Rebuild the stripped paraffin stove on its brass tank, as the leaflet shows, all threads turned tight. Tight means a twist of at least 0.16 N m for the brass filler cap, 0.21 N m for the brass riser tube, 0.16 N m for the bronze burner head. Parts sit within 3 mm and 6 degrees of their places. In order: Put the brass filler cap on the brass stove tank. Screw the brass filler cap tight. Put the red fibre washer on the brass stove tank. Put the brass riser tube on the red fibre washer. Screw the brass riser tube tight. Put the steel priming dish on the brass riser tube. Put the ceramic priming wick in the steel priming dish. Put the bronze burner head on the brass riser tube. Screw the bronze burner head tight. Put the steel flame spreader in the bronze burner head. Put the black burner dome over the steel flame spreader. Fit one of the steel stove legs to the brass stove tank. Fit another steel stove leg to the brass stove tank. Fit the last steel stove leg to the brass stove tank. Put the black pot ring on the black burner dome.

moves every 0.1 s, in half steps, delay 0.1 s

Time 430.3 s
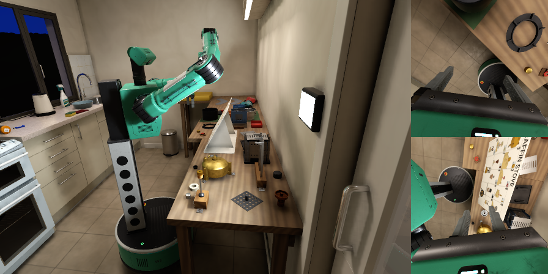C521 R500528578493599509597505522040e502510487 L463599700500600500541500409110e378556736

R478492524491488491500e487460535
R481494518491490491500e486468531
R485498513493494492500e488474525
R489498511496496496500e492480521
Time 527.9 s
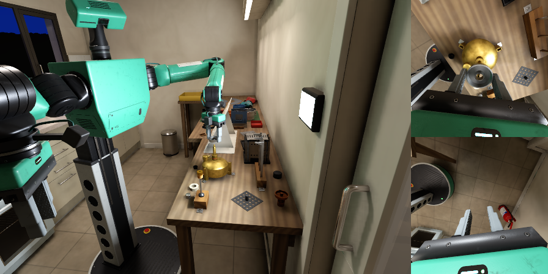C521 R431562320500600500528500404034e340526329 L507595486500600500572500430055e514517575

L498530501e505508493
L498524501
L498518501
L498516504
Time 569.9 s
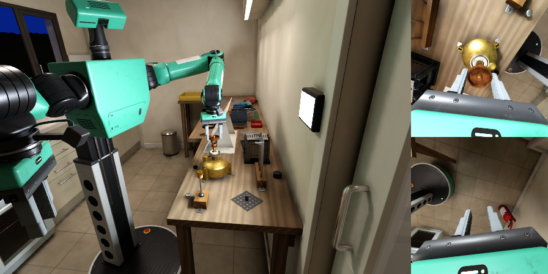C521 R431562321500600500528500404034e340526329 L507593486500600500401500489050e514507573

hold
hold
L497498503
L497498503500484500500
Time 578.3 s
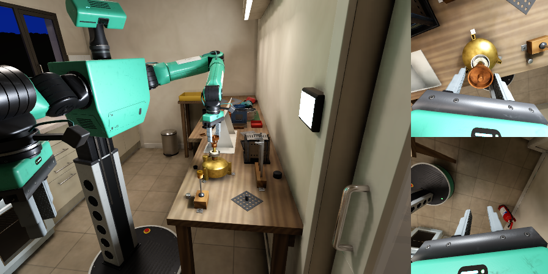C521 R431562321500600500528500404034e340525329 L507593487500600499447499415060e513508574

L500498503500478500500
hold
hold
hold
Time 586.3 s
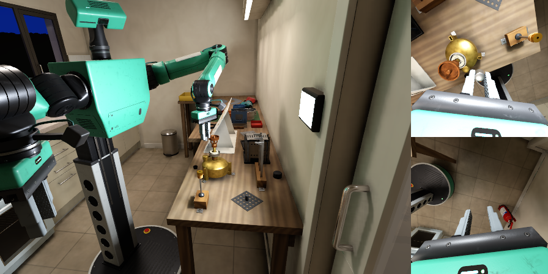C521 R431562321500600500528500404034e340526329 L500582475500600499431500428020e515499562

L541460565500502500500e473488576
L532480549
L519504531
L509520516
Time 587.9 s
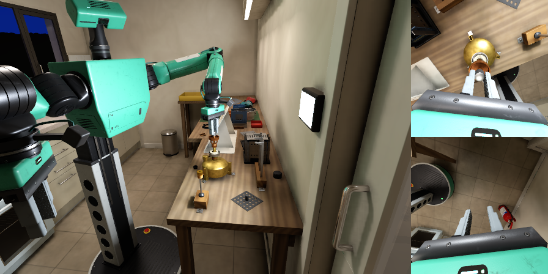C521 R431562321500600500528500404034e340525329 L507586486500600500430500428020e512503575

L500510503
hold
hold
L497498503
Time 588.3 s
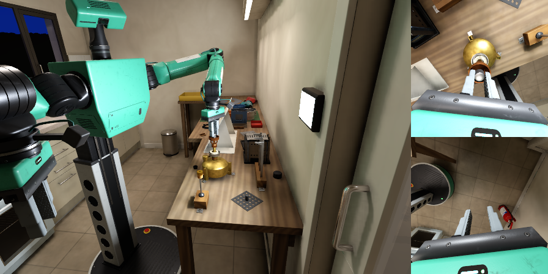C521 R431562321500600500528500404034e340525329 L507588486500600500430500428020e513504574

hold
L498502501
L500510503e502498490
L498512504e502500490
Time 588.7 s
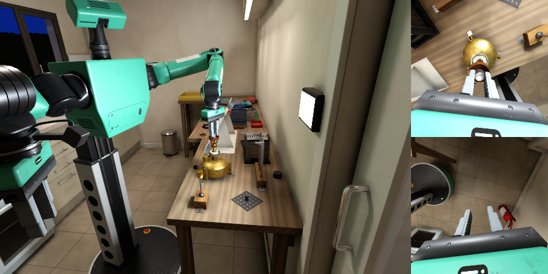C521 R431562321500600500528500404034e340525329 L507589486500600500430500428020e513504574

hold
hold
L498502504500500500510
L498502504500500500508
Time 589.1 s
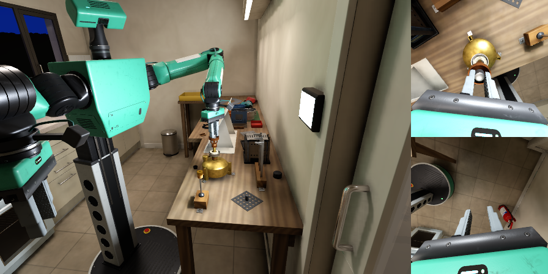C521 R431562321500600500528500404034e340525329 L507589486500600499430500428020e513504574

hold
hold
L500492503
L501472502
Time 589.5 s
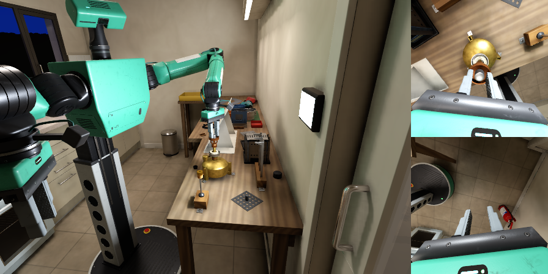C521 R431562321500600500528500404034e340525329 L507589486500600500430500428028e513504574

L513458500
L529458496500496500500
L546466495502488499500
L557474493502480499500
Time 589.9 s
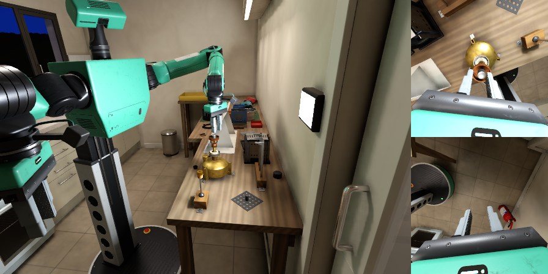C521 R431562321500600500528500404034e340525329 L512582485500600500432500427028e512501575

L573478490500472497500e504492483
L589482487499464496500e506492476
L599488486499458496500e509496471
L606492485499452493500e513500463
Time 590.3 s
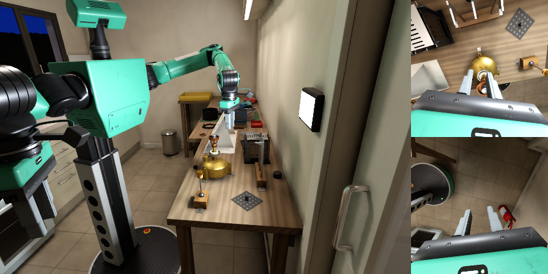C521 R431562321500600500528500404034e340526329 L532577482502600500455501411028e513499570

L610494484499450493500e515504456
L610498484498450494500e516508449
L606502485498452494500
L602506486498454494500
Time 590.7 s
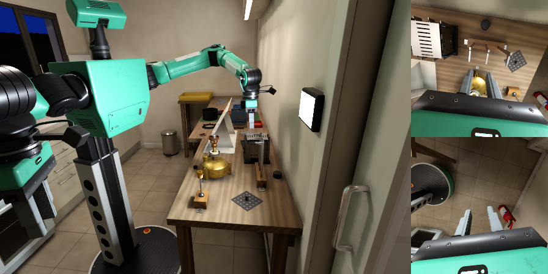C521 R431562321500600500528500404034e340526329 L553577478505600501486502401028e515500563

L589510487498462494500
L575516488498470494500
L560522493499480496500
L549528495499488496500
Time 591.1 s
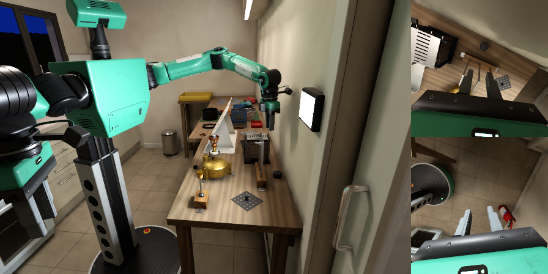C521 R431562321500600500528500404034e340526329 L573580475508600502514501401028e519505551

L531530497499494498500
L516526500
L503518500
hold
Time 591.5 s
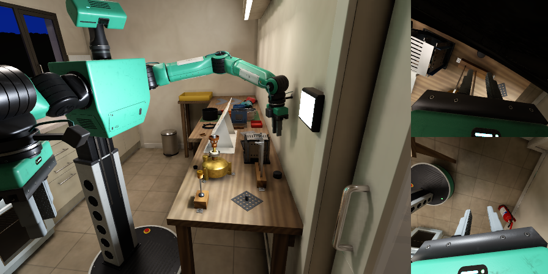C521 R431562321500600500528500404034e340526329 L578586474508600501516500401028e520509547

hold
hold
hold
L498498504500500500524
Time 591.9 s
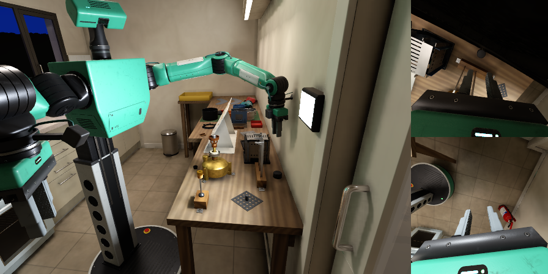C521 R431562321500600500528500404034e340526329 L578586474508600501516500401028e520509547

hold
hold
hold
L500510503
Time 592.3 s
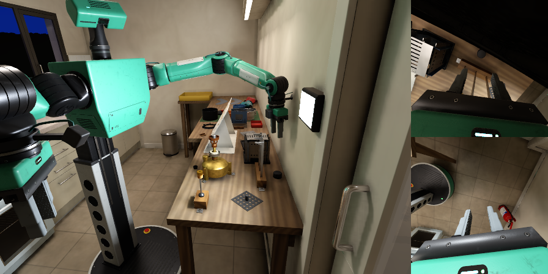C521 R431562321500600500528500404034e340526329 L578586474508600502516500401052e520509547

L500532503e502514487
L501552502
L501564502499502498500
L503568500499504498500
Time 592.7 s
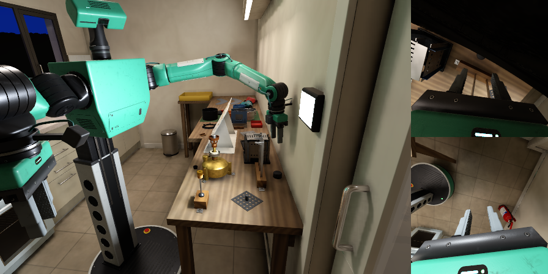C521 R431562320500600500528500404034e340526329 L578596474509600501516500401052e521514545

L503566500500506500500
L503564497500506500500
L504566499499504498500
L504568499499504498500
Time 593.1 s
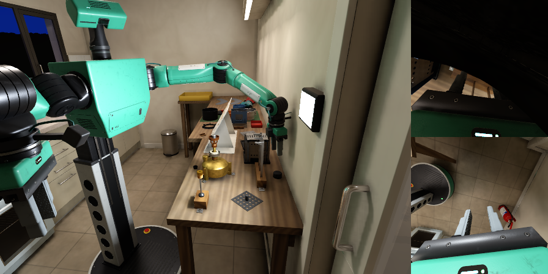C521 R431562321500600500528500404034e340526329 L579609473508600501512500401052e521520542

L503566500500506500500
L503566500
L503566500499504498500
L500562500
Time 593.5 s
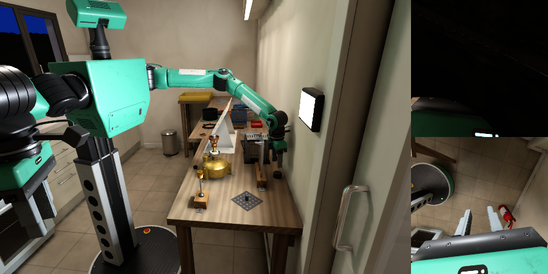C521 R431562321500600500528500404034e340526329 L580624473509600501509500400052e521530538

L498556501
L498546504500500500500e495530476
L498530501
L498514501
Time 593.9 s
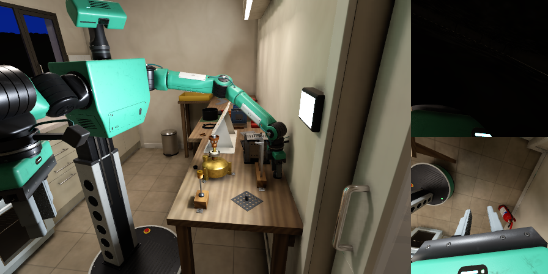C521 R431562321500600500528500404034e340526329 L581636473509600501508500400052e520538533

L498506504
hold
hold
hold
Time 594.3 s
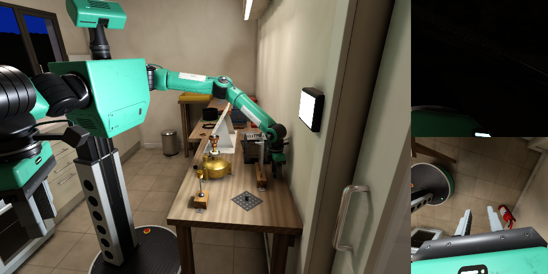C521 R431562321500600500528500404034e340526329 L581637473509600501508500400052e520539533

L498498501500500500460
L498498501500500500460
L497498503500500500460
L497498503500500500490
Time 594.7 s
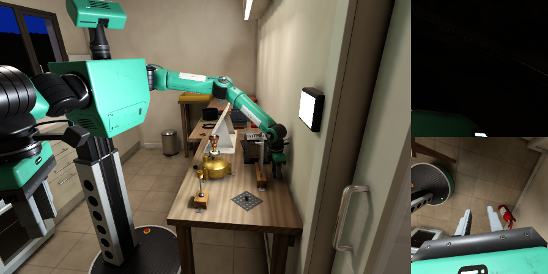C521 R431562321500600500528500404034e340526329 L581637473509600501508500400039e520539533

L498484504500500500490
L500460503500500500490
L497428503
L495400504
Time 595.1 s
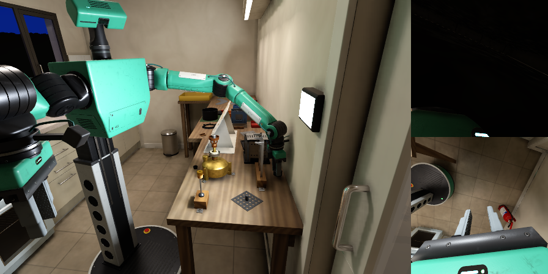C521 R431562321500600500528500404034e340526329 L580629473509600501508500400039e521534536

L491380505
L487370506
L481368506e496420530
L476368505
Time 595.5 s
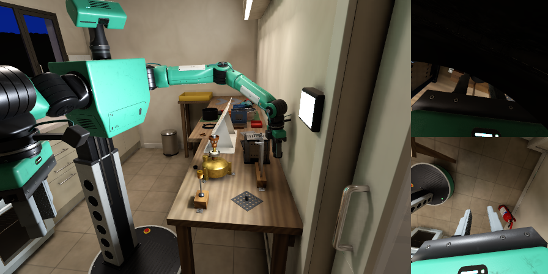C521 R431562321500600500528500404034e340526329 L578603473509600501508500400039e521517544

L467372508
L457380511500498500500
L439402515
L418432518
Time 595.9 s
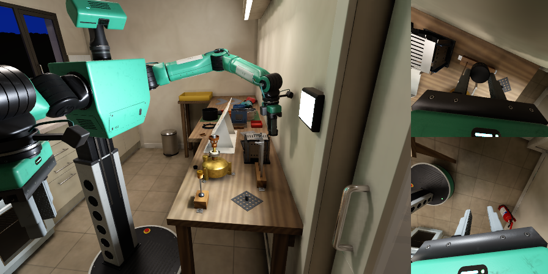C521 R431562320500600500528500404034e340526329 L571580474510600500509500400039e519505551

L396462521501498502500e482462547
L381484524501496502500e482470547
L371496525498496501500e482480550
L366498526498496501500e483484544
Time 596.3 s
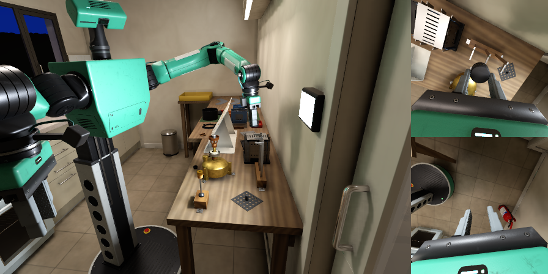C521 R431562321500600500528500404034e340526329 L548573478510600501510500401039e515496562

L366498526500496503500e483482536
L366500526500496503500
L378500524
L396500521501498502500
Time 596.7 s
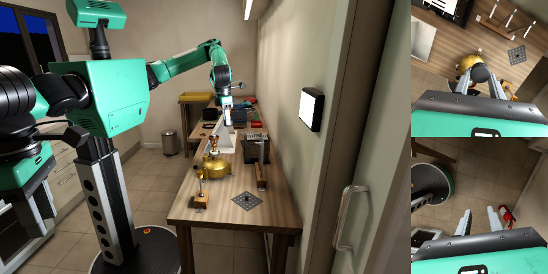C521 R431562321500600500528500404034e340526329 L519572483509600501513499401039e511492571

L425508517e498494501
L454520511e502500496
L478526506
L491526502
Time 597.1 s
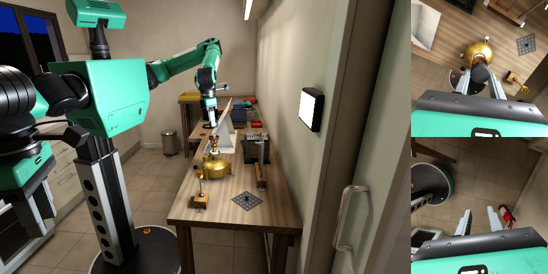C521 R431562321500600500528500404034e340526329 L505576486509600502514500401039e510492573

L497518503
hold
hold
hold
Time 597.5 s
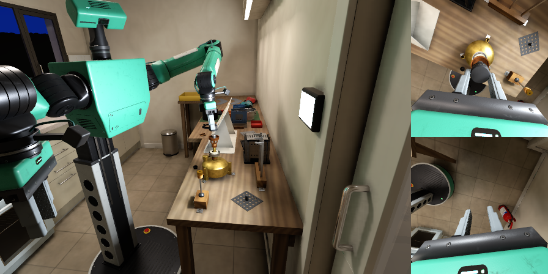C521 R431562321500600500528500404034e340526329 L505578486509600502514500401039e511493572

L498510501
L498522501
L498524501
L500518503
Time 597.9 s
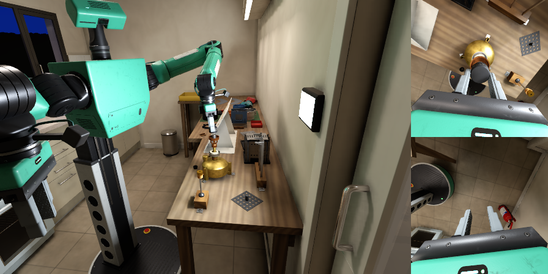C521 R431562321500600500528500404034e340526329 L505582486509600502514500401039e512495571

L500514503
L497514503
L497516503
L498516501
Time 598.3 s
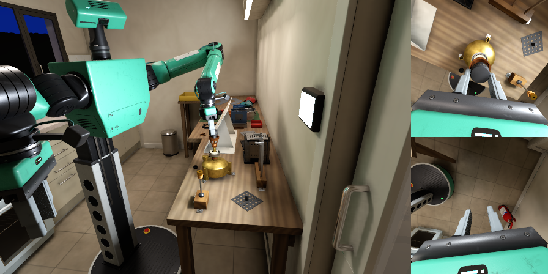C521 R431562321500600500528500404034e340526329 L505586486509600502514500401039e512497570

L500514503
L500512503
hold
L497502503
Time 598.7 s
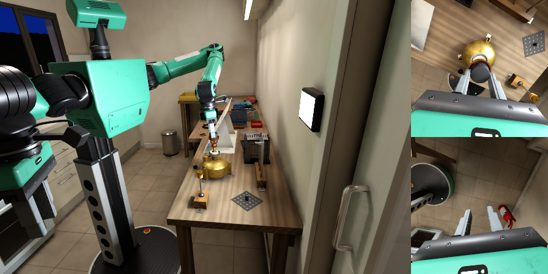C521 R431562321500600500528500404034e340526329 L505588485509600502514500401039e513499570

hold
hold
L497500503498500501511
hold
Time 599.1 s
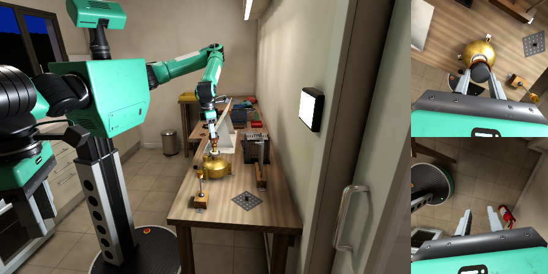C521 R431562321500600500528500404034e340526329 L505588485509600501514500401050e513499570

hold
L500498503
L500486503e497486497
L503462503
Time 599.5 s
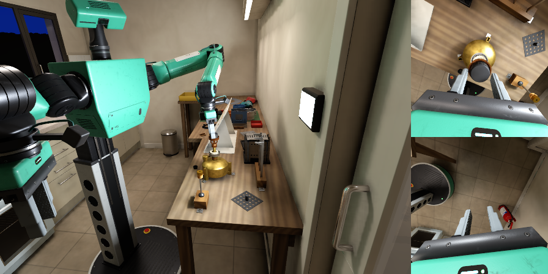C521 R431562321500600500528500404034e340525329 L505588486508600501514500401050e513498570

L510450502499494498500
L521450503499484498500
L532458504498470501500
L539470503496458501500
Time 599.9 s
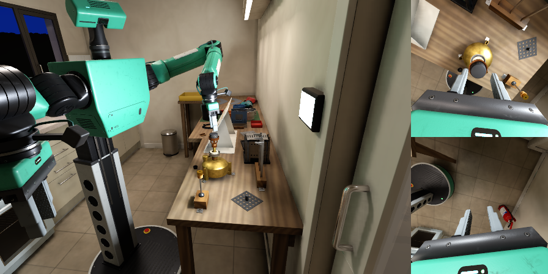C521 R431562321500600500528500404034e340525329 L509577486508600501526499403050e511493573

L544480502496442501500e497492503
L547484502494426500500e497492497
L548488501493416501500e499496496
L548492501493412501500e502498496
